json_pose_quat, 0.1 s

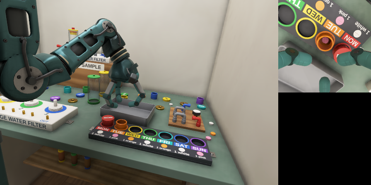R 305 -142 93, 0 0 -100, -7 100 0, 44, tips 0 -31 137, 26 15 137, -26 15 137. Base. Camera -192 -297 317, 93 18 -31, 22 -97 9
{"arm": {"position": [0.305, -0.142, 0.093], "rotation": [0.002, -0.035, 0.999, 0.000], "gripper": 0.044, "thumb": [0.000, -0.031, 0.137], "index": [0.026, 0.015, 0.137], "middle": [-0.026, 0.015, 0.137]}, "base": [0.000, 0.000, 0.000]}

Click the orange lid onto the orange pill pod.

{"arm": {"position": [0.321, -0.143, 0.141], "rotation": [-0.002, -0.075, 0.997, 0.002], "gripper": 0.050, "thumb": [0.000, -0.033, 0.138], "index": [0.028, 0.016, 0.138], "middle": [-0.029, 0.017, 0.138]}}
